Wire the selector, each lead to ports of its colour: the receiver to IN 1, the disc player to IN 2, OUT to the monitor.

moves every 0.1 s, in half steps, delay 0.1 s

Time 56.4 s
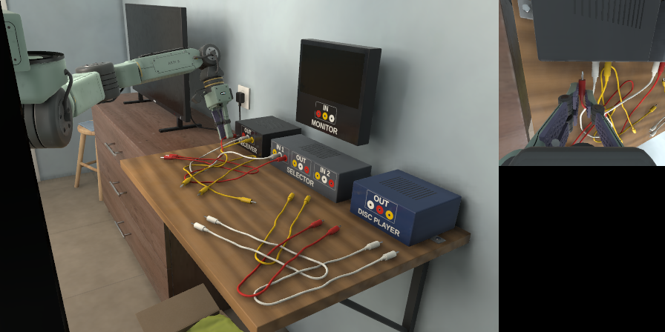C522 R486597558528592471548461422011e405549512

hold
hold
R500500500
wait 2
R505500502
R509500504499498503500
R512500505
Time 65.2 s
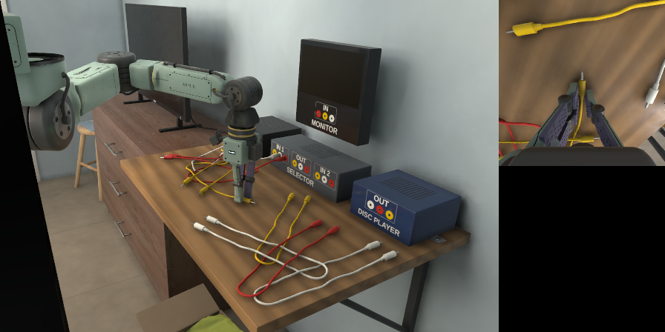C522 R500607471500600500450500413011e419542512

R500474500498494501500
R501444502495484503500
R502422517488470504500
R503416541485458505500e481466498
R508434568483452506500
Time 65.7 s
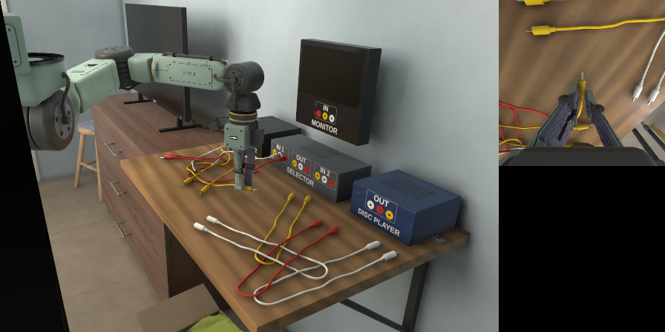C522 R500597472499600496460496408011e418539511

R511460591480450506500
R513486604480450501500
R513496613482448500500e477516503
R512500611484450499500e483514502
R513502613483448497500e487516502
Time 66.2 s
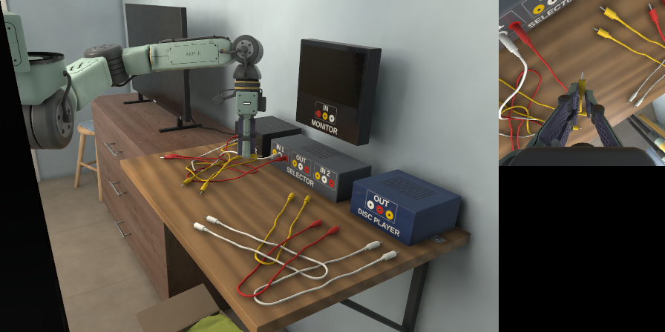C522 R502587495501598479504479402011e412538512

R515510605483450493500e490524503
R518524596483448493500e492532502
R522540570486456494500e501534502
R527550531493472495500e503534501
R526544502498486496500e507524501
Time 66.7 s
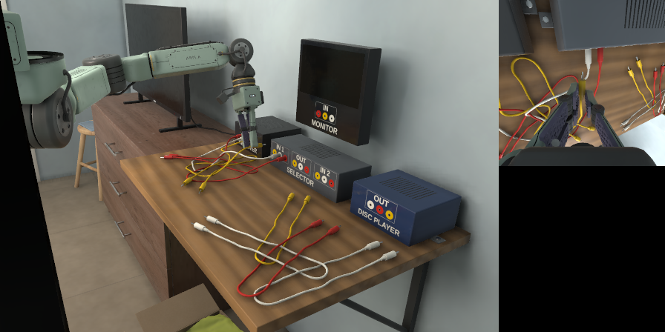C522 R506591520517593466544462418011e411545512

R517526494
R508510498
R502502499
hold
hold
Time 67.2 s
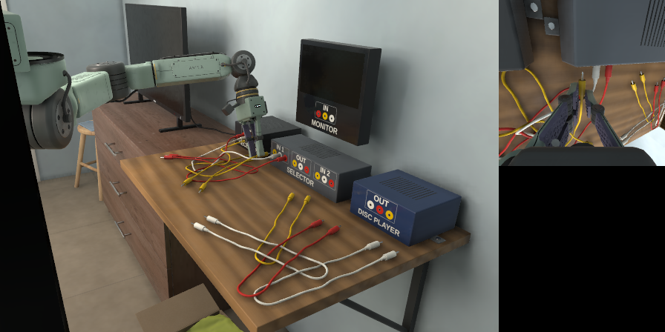C522 R510597521521592467548461422011e412548512

hold
hold
R506500504498498501500
R510500506498496501500
R512500505
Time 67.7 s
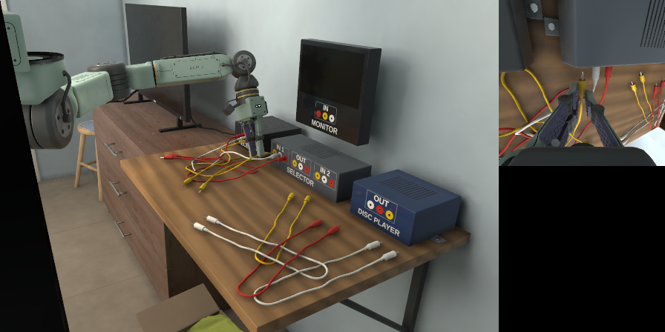C522 R510597521521592467548461422011e412549512

R510500506
R510500506
R511500508
R513500507
R515500508
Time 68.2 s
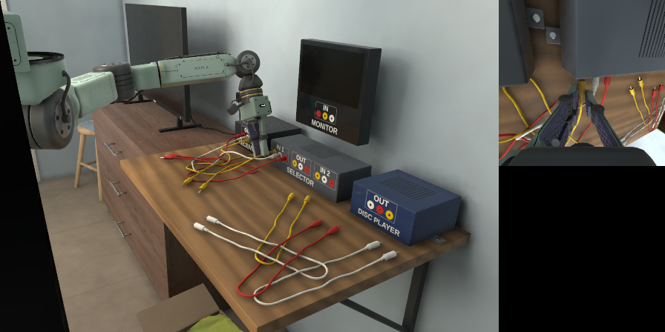C522 R513597523521592466550460423011e416549512

R518500509502498499500
R519500511
R519500511503500496500
R517500511
hold
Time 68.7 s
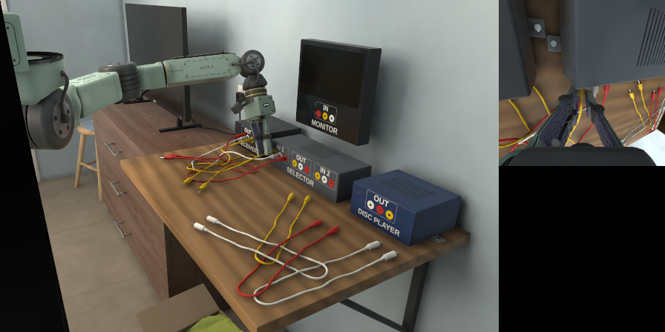C522 R516597524520592466549461422011e420549512

hold
R513500507
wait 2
R505500502
R499500498
hold
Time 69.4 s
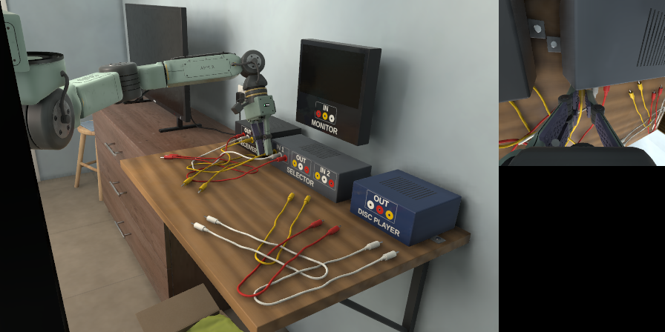C522 R516597524520592467549461422011e420549512

R499500498
hold
hold
R499500498500500500517
hold
hold
